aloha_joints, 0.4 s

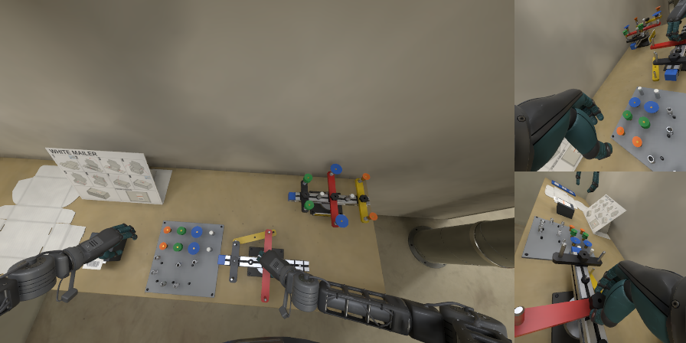R joints -4 45 -72 123 -17 -47 45, 180 -42 987, -1 4 -100, 72 69 2, 30, tips 16 25 124, 24 71 125, 6 71 126, -10 43 56. L joints 30 108 -87 120 -8 9 68, 271 450 1099, 1 1 -100, -80 60 0, 45, tips 15 -17 124, 21 -77 126, 4 -77 125, -12 -77 122. Torso joints 655. Base. Camera 219 -3 1796, 40 -2 -92, -5 -100 0
[0.522, 1.878, -1.519, 2.091, -0.139, 0.150, 1.180, 0.47, 0.015, -0.017, 0.124, 0.021, -0.077, 0.126, 0.004, -0.077, 0.125, -0.012, -0.077, 0.122, -0.077, 0.793, -1.264, 2.153, -0.291, -0.821, 0.782, 0.32, 0.016, 0.025, 0.124, 0.024, 0.071, 0.125, 0.006, 0.071, 0.126, -0.010, 0.043, 0.056, 0.655, 0.000, 0.000, 0.000]

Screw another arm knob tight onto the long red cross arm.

[0.520, 1.878, -1.516, 2.090, -0.139, 0.150, 1.181, 0.47, 0.015, -0.017, 0.124, 0.021, -0.077, 0.126, 0.004, -0.077, 0.125, -0.012, -0.077, 0.122, -0.048, 0.677, -1.276, 2.112, -0.284, -0.925, 0.728, 0.36, 0.015, 0.018, 0.124, 0.024, 0.075, 0.125, 0.006, 0.076, 0.126, -0.010, 0.042, 0.061, 0.655, 0.000, 0.000, 0.000]
